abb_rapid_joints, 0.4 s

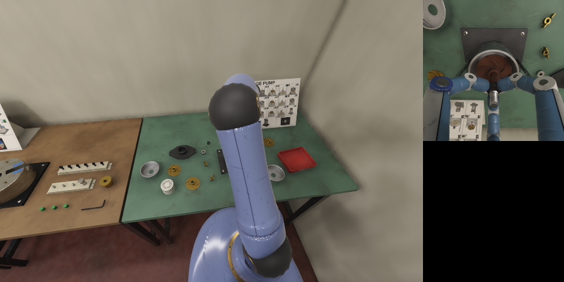R joints -25 32 -47 101 27 59 -91, 512 -76 1039, 1 0 -100, 50 86 0, 15, tips 0 -15 130, 14 7 131, -13 7 131. Torso joints 595. Base. Head -9 49. Camera 18 140 1617, 65 -10 -75, -15 -99 0
MoveAbsJ [-25.5,31.6,-46.7,101.0,26.6,58.6,-90.8], vmax, fine, tool0;
g_MoveTo 14.5;
Set_thumb [0.0,-15.5,130.5];
Set_index [13.6,7.2,131.4];
Set_middle [-13.0,7.3,131.0];
Set_torso [595.2];
Set_base [0.0,0.0,0.0];
Set_head [-8.5,48.7];

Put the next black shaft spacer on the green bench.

MoveAbsJ [-28.2,26.3,-48.7,95.9,21.3,67.1,-85.6], vmax, fine, tool0;
g_MoveTo 0.0;
Set_thumb [0.0,-11.7,128.2];
Set_index [5.1,3.1,125.9];
Set_middle [-4.0,3.1,124.9];
Set_base [0.1,-0.1,0.0];
